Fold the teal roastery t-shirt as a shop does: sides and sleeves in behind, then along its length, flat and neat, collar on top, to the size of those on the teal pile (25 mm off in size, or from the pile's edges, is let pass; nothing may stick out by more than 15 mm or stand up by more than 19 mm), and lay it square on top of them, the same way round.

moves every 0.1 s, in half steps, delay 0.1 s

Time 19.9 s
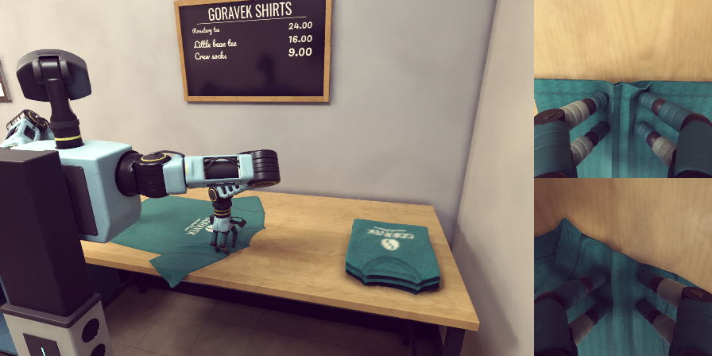C520 R457668517500600500463500407027t519477629i519520629m481520629r481480629e496574462 L320668572500600500537500593024t519521629i519482628m481481628r481518628e286553537

Rt500502501i500500501m500500501r500500501 L499502497t500498501i500500502m500500502r500500502
R499502497i500503502m500502502r500498502 L499504497t500500502i500497503m500498502r500502502
Rt500500501m500502502 Li500496502m500497502r500503502
Ri500503502m500502502r500498502 Li500497502
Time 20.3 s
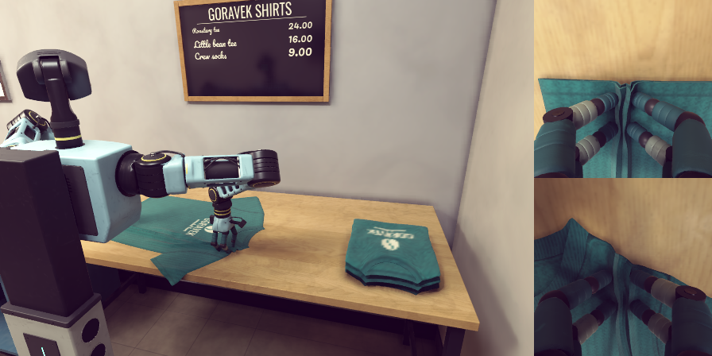C520 R457667516500600500463500407019t519481629i519516629m481516628r481484629e496574462 L320668572500600500537500593013t519516629i519487628m481487628r481512628e286553537

R501504498m500502501 Lt500501501i500497502m500497502r500503502
Rt500500501r500498501 Li500497502m500497502
Rm500502501 Lr500503501
Rt500498501i500503501m500504501r500496501 Lt500503501i500495501m500495501r500505501
Rt500495501i500507501m500507501r500493501 Lt500507501i500491501m500490501r500509501
Rt500493501i500509501m500509501r500491501 L499506497t500510502i500488502m500488502r500512502
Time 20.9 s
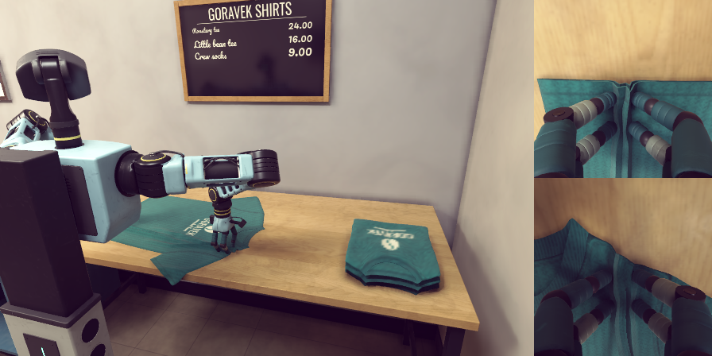C520 R457667516500600500463500407021t519481630i519518630m481517630r481482630e496574462 L320668572500600500537500593015t519516630i519486630m481486629r481515629e286553537

R500504500t500492501m500509501r500492501 Lt500510502i500488502m500489502r500511502
R500504500t500493501i500507501m500508501r500493501 Lt500509501i500490501m500490501r500510501
Rt500494501i500506501r500494501 Lt500507501i500491501m500491501r500508501
Rm500505501r500495501 L498506499t500506500i500493501m500492501r500507501
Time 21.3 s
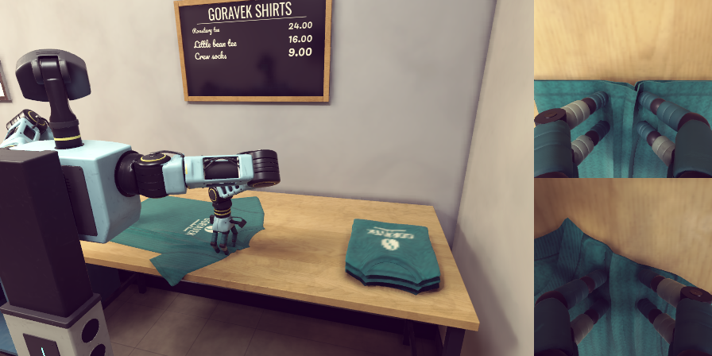C520 R457667516500600500463500407034t519475631i519525631m481525631r481475631e496574462 L320667572500600500537500593033t519525631i519476631m481476631r481524631e286553537

R498504499t500499500i500501500m500501500r500499500 Lt500502500i500498500m500498500r500502500
Rt500506499i500490498m500491498r500509498 Lt500493499i500511498m500511498r500489498
R498502499t500513496i500480494m500481494r500520494 Lt500482495i500525492m500525492r500475492
Rt500519494i500472490m500473490r500528490 Lt500474490i500537483m500537483r500463483
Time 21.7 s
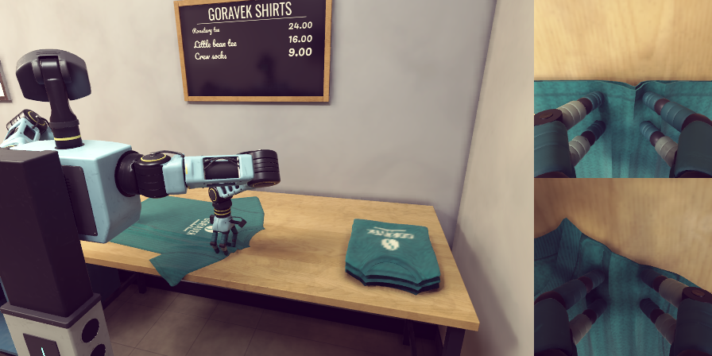C520 R457667516500600500463500407035t519474631i519525631m481526631r481474631e496574462 L320667572500600500537500593037t519527631i519474630m481474630r481526630e286553537

R499502497t500515495m500478492 Lt500478491i500531484m500531484r500469484
Rt500507499i500491498m500491498r500509498 Lt500489497i500515494m500517493r500483493
R499502497t500502501i500499501m500499502r500501501 L499502497t500495500i500507499m500509498r500491498
Rt500500502i500502503m500502503r500498503 L499504497t500498501i500503501m500505500r500495500
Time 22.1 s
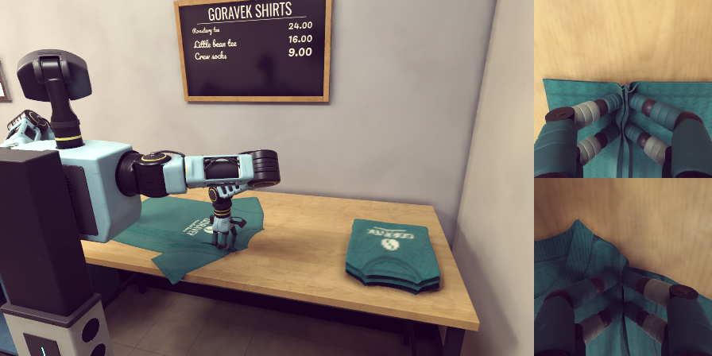C520 R457668516500600500463500407002t519488627i519506625m481507625r481493625e496574462 L320668572500600500537500593004t519512627i519492626m481490626r481510626e286553537

Ri500503502m500503502r500497502 L499508497t500499501i500501501m500503500r500498500
R501504498t500500501i500504502m500504502r500497502 Lt500500501i500499501m500501501r500499501
Rt500499501i500503502m500504502r500497502 L499508497i500499501m500500501r500500501
R500504500t500498501i500505502m500505502r500495502 Lt500502501i500497501m500498501r500502501
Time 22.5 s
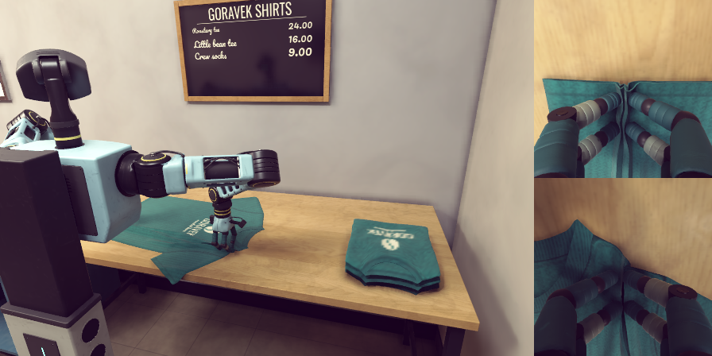C520 R457667516500600500463500407005t519488629i519508628m481509628r481492627e496574462 L320668572500600500537500593006t519513629i519490628m481489628r481511628e286553537

Rt500494502i500508503m500508503r500491503 L499506497t500505502i500493502m500494502r500506502
Rt500492502i500510502m500510503r500489503 Lt500508502i500490502m500491502r500509502
Ri500509501m500509502r500490502 Lt500508502i500490502m500490502r500509502
Rt500493501i500508501m500508502r500492502 Lt500508502i500491502m500491502r500509502
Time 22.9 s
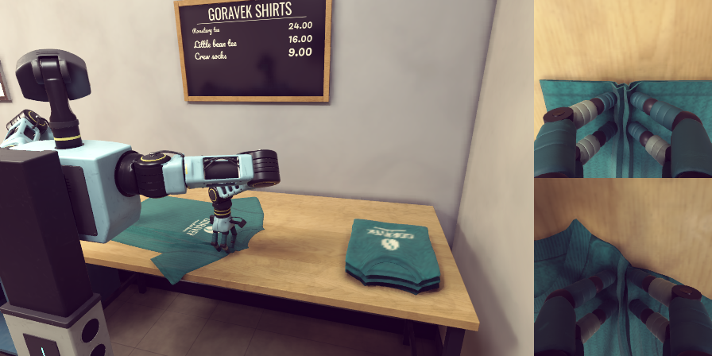C520 R457667516500600500463500407016t518484630i519516630m481516630r481484630e496574462 L320668571500600500537500593015t519516630i519485629m481485629r481515629e286553537

Rt500494501i500507501m500507501r500493501 Li500492502m500492502r500508502
R500504500t500494501m500506501 L498506499t500506502i500493502m500492502r500507502
Rt500498501i500502501m500503501r500497501 Lt500503501i500496501m500495501r500504501
Rt500507498i500489497m500489497r500511497 Lt500493498i500510497m500511497r500489497
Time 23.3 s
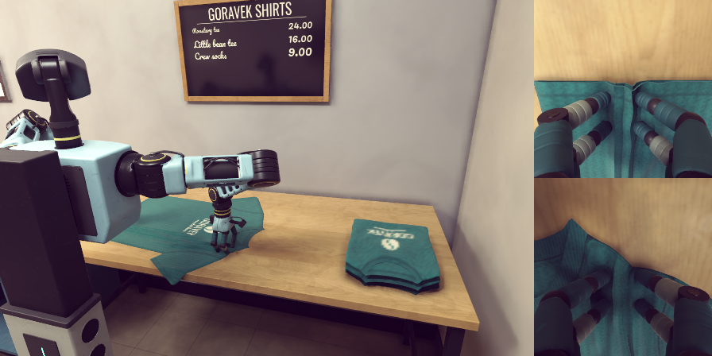C520 R457667516500600500463500407027t518479631i519522631m481521631r481478631e496574462 L320667571500600500537500593025t519521631i519479630m481479630r481520631e286553537

R498502499t500516494i500475490m500475490r500525490 Lt500484494i500524490m500525490r500476490
Rt500523489i500465481m500465481r500535481 L498506499t500477489i500534482m500534482r500466482
R498502499t500518492i500473485m500473485r500527485 Lt500481491i500528484m500528484r500472484
Rt500512496i500484493m500481491r500519491 L499502497t500485494i500522489m500523488r500477488
